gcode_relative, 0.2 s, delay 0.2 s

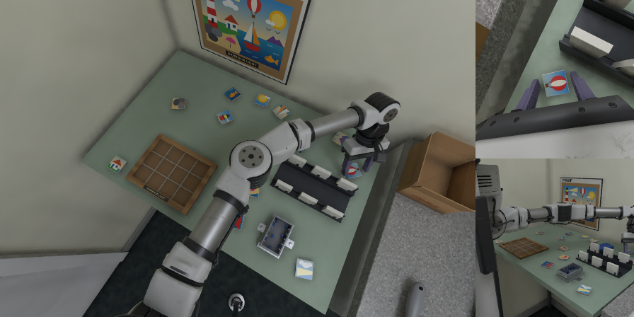R 758 -375 877, -38 -20 -90, -47 88 0, 60. Base. Camera 428 -94 1561, 34 12 -93, 31 -95 -1

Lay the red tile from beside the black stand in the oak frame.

G91 G1 X0.0 Y0.3 Z-1.1
